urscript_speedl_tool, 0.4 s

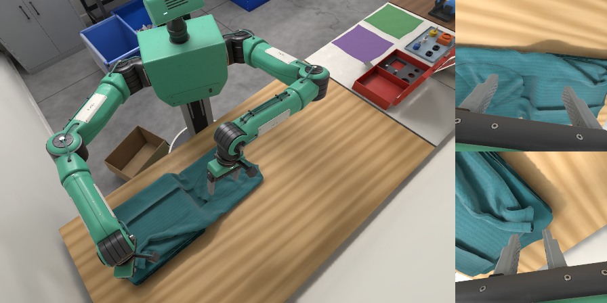R -371 917 138, -15 99 -2, 8 -1 -100, 32. L -69 815 364, -17 96 -22, -77 -26 -59, 90. Base. Camera 1900, -6 86 51, 100 7 0

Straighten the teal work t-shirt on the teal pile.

speedl(in_tool([-0.003, -0.008, 0.011, -0.08, 0.01, -0.53]), a=5) # right
rq_move(181) # right
speedl(in_tool([0.000, 0.000, 0.000, 0.00, 0.00, 0.00]), a=5) # left
rq_move(46) # left
set_base([0.000, 0.000, 0.000])
